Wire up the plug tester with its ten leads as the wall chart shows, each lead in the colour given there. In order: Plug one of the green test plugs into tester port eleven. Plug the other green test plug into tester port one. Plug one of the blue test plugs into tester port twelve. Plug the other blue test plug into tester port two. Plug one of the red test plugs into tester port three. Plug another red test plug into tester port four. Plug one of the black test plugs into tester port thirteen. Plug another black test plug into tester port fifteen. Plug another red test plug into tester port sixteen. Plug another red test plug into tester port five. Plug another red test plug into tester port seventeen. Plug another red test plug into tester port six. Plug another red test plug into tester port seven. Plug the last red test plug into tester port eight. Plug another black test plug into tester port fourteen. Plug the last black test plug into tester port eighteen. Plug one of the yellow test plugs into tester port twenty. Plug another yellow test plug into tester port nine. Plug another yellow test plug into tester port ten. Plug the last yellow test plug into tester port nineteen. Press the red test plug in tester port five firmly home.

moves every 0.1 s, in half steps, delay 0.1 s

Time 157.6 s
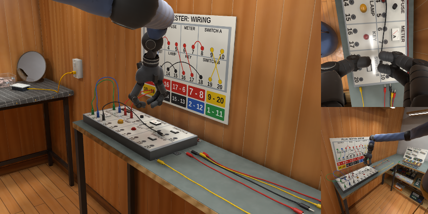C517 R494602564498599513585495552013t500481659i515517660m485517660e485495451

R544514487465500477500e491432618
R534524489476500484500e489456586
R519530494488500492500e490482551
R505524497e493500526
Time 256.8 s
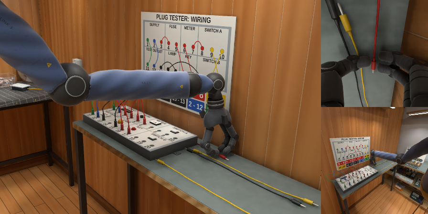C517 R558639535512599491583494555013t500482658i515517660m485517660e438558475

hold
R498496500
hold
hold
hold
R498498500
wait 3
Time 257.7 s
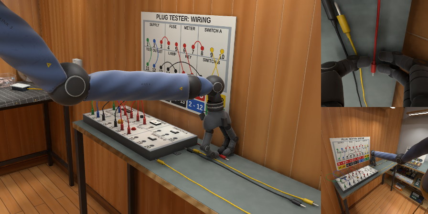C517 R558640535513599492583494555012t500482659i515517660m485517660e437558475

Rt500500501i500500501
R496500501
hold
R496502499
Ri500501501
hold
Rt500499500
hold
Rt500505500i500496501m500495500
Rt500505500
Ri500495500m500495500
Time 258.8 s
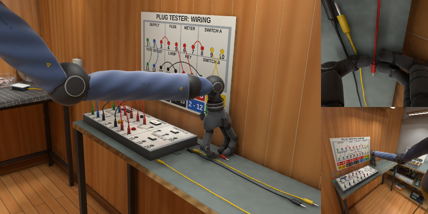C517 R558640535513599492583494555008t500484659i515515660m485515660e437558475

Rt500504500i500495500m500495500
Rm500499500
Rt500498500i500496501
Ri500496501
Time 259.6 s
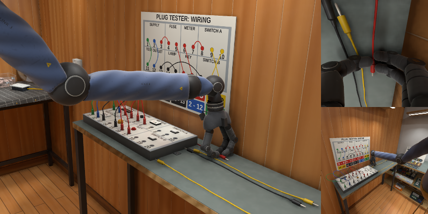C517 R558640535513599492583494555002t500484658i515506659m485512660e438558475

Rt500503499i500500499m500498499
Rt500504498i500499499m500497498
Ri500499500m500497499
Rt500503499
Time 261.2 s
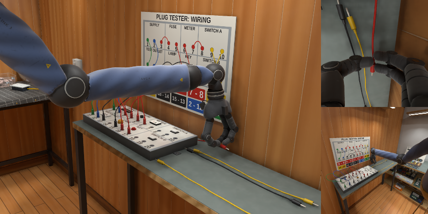C517 R558629535513599492583494555000t500486658i515507660m485511660e438559473

hold
hold
R498496498
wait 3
R507486482500502500500
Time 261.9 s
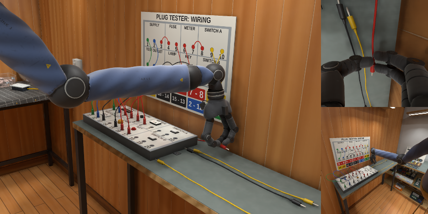C517 R558629535513599492583494555000t500486658i515507660m485511660e438559472

R516476460502506500500i500498499
R526464438506524499500t500503499m500497499
R532456424509544496500
R536446413513556495500
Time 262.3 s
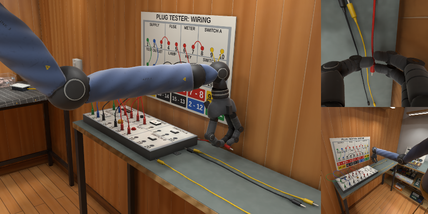C517 R563623523513599494591491540000t500487658i515506660m485511660e439560467

R538444407515564495500t500503498i500497499
R536442405517568493500t500504498m500496498
R534442405516566491500i500496499
R529442402516564489500t500505497i500496498m500495497
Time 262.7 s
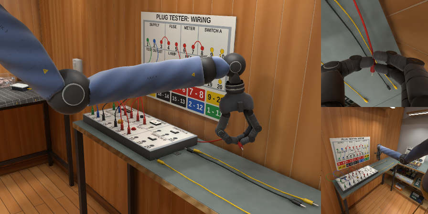C517 R570613506515599499599485498000t500487658i515506660m485511661e441561460

R525440401515562485500t500506497i500496498m500494497
R519438402517562482500i500496497
R515436403516558480500
R511436404516556478500
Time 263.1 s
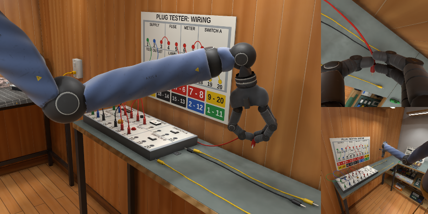C517 R577600483528596503582477448000t500487658i515504660m485511661e439565451

R507436405514552477500i500496498
R499436404513550473500
R487438407511546471500e470526473
R464444411508542470500e455538470
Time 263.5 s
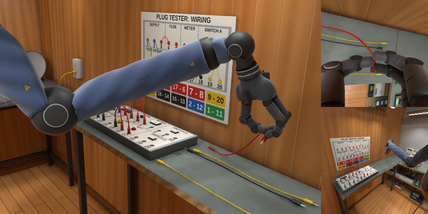C517 R578587462546589500554472420000t500487659i515504659m485511661e434570443

R441450418506538468500e436548466
R417462431505536466500e410560469
R403472444503532467500e389562488
R390486461502526467500e365566509
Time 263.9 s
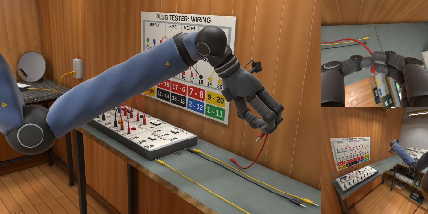C517 R563578446565576491524469408000t500487658i515504659m485511661e415582436

R384492472499522465500e345564519
R382500483497518466500e332558516
R383502489497514466500e325548501
R385506497498510468500e325536482
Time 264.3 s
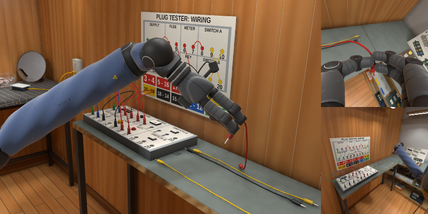C517 R543577441577561483506466406000t500488658i515504659m485511661e381594438

R388508502496506468500
R389510514496502468500
R389512525498498468500
R389512539498494470500e348494423
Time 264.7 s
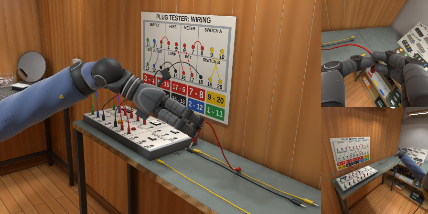C517 R520579442588543479495465407000t500488658i515503659m485511661e346598431

R392516552498490472500e369486406
R401518565498486472500e383480414
R410520577501482473500e402476420
R420518590503478477500e430476418
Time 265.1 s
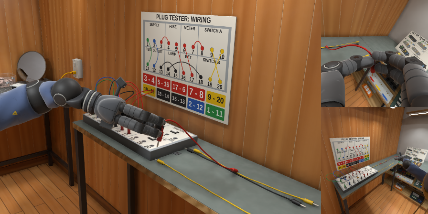C517 R500582452595526485494465406000t500488658i515503659m485511661e322594415

R428518598504474479500e450478424
R437518602505472485500e466482442
R446518607504472491500e479486455
R455518609505468495500e496490458
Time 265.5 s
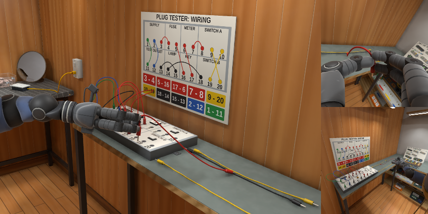C517 R486585471599514501506469405000t500488658i515503659m485511661e314591405

R461518612506466499500e511494455
R466518613506462501500
R470516614509458502500
R474518615509454502500
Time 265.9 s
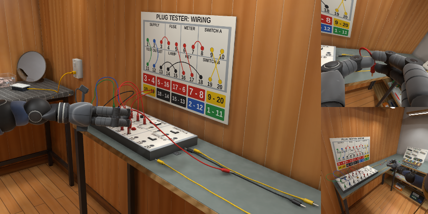C517 R479589494596513525527473408000t500488658i515503659m485511661e318590397

R478518615507450505500
R483518616507448505500
R486518615507446505500
R496520613507444507500
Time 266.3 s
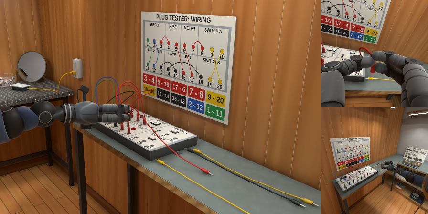C517 R475593518583513555556479420000t500488658i515503659m485511661e336590386

R506520611507442507500
R524520599506442507500e680484464
R541520582504444507500e689476476
R556522566502448510500
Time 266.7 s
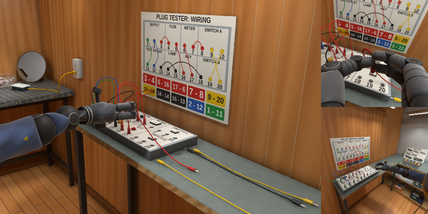C517 R478597540557512582582486445000t500488658i515503659m485511661e369588381

R566526554502448510500e662474524
R568532545500450508500e640480555
R554544544500450508500e633476565
R538556545500452508500e628476580
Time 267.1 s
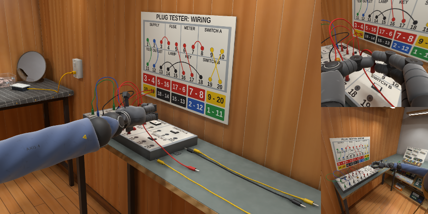C517 R491603551526512596597492475000t500488658i515503659m485511661e397584390

R520558561500462508500e604482593
R507550586497474507500e579486600
R499532598496486503500e558490594
R499516594
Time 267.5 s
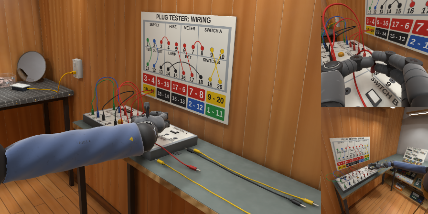C517 R495615569502512599600497499000t500488658i515503659m485511661e413582410

R495506576
R497500556
R498498529
R498496511t500504498i500499499m500495498
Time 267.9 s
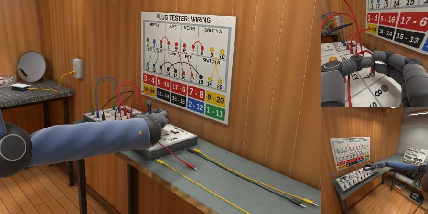C517 R495617581501513599600497500000t500488658i515503659m485511661e416582420

Rt500503498m500496498
Rt500503499
hold
Ri500499500
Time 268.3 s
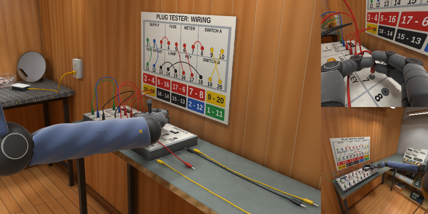C517 R495617581501513599600497499000t500488659i515504659m485511661e416582420

R498498502
hold
hold
hold
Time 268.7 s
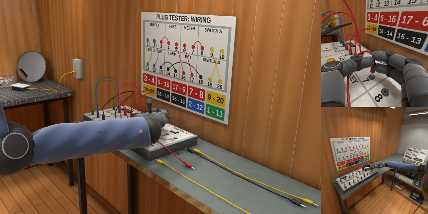C517 R495617581501513599600497499000t500488659i515504660m485511661e416582420

R496500501502500498500
R496502501504502497500
R494502499505502497500
R494502499
R496504501504500499500
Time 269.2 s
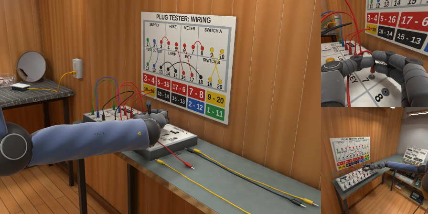C517 R494617581502511599600495498000t500488659i515504660m485511661e415582421

R497504505502500500500
R499504506
R499504506
R499506504
